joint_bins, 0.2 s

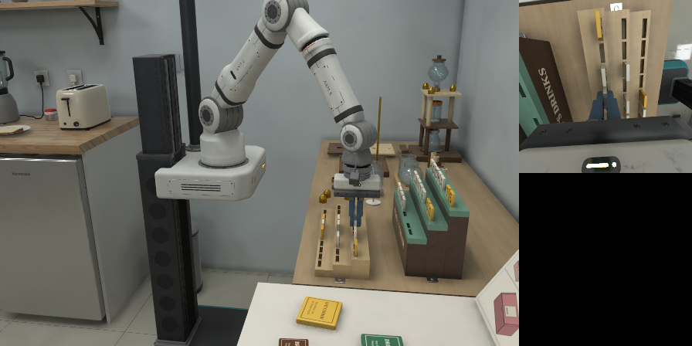R joints 35 38 109 0 33 -125, 480 -289 89, 0 0 -100, -100 0 0, 5. Torso joints 541. Base. Camera 445 -1396 577, -18 93 -31, 98 18 -3

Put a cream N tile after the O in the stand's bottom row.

125 118 124 128 142 131 0 128 128 128 128
